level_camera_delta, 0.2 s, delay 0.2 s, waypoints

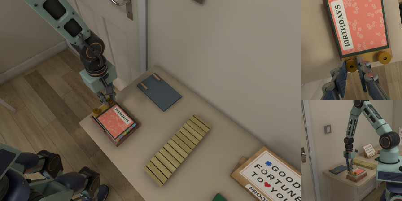R -159 579 354, 0 100 2, -70 1 -72, 22. Base. Camera 676, 1 86 52, 100 -2 0

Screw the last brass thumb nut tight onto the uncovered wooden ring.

R500500499499555501494 B500501500
